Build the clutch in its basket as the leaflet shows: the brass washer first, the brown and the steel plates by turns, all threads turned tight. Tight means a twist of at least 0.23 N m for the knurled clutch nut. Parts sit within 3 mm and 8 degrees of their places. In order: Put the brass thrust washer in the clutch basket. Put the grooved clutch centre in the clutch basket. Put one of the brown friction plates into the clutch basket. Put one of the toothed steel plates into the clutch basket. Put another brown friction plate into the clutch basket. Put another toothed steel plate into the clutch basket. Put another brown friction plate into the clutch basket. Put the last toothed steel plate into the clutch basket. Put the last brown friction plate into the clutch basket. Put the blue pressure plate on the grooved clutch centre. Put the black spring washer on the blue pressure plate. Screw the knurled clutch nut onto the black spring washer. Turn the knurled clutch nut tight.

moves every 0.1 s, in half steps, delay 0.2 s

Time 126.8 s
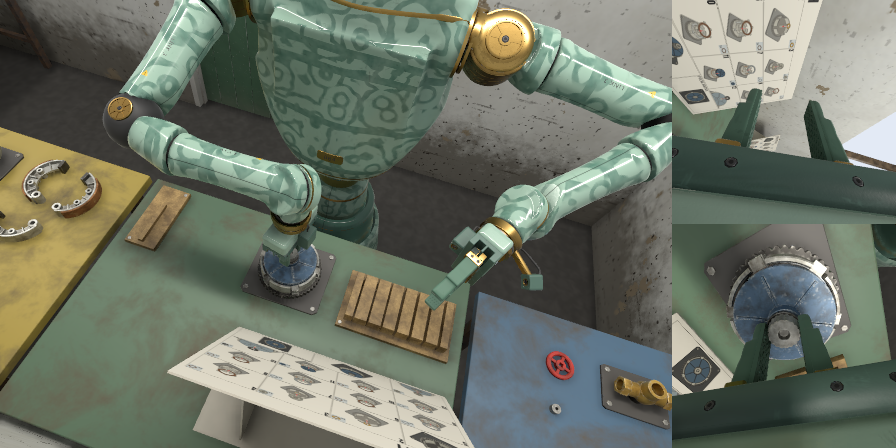C557 R495681344500600501551500586029e429626373 L550637303427517434487401489044e650602372

R502498501500500500511
hold
R500500500498494499500
R500500500498464499500
R499500502500430500500
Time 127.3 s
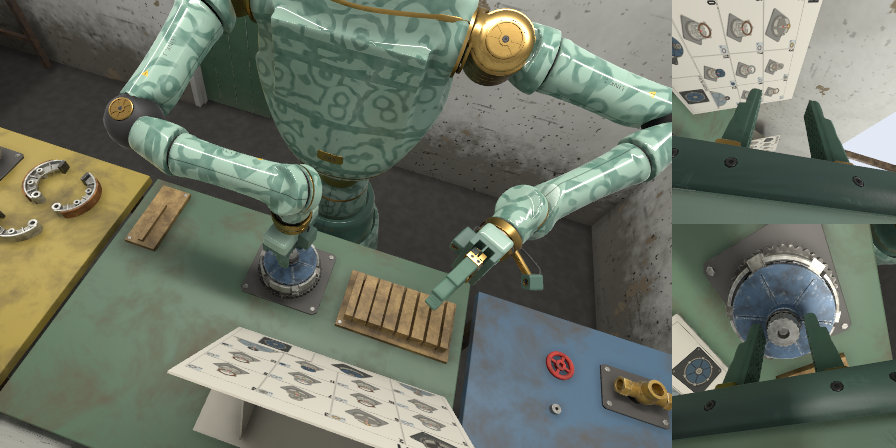C557 R495681344500600500550500587040e429626373 L550637303427517434487401489044e650602372

R499498502502402501500
R499498502502386501500
R500498500500380500500
R500500500500378500500
R499500502500378500500
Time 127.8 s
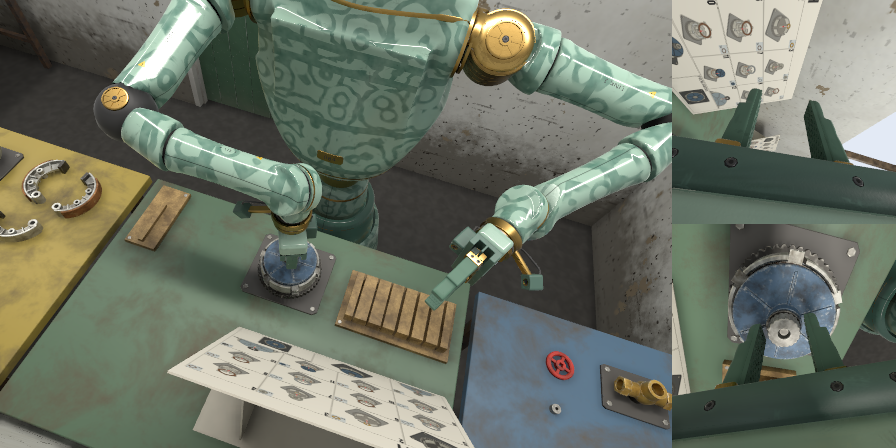C557 R495681344500600500466500594040e428617370 L550637303427517434487401489044e650602372

R499498502500378500500
R500498500500378500500
R500498500500378500500
R498500501500380500500
R499498502500380500500
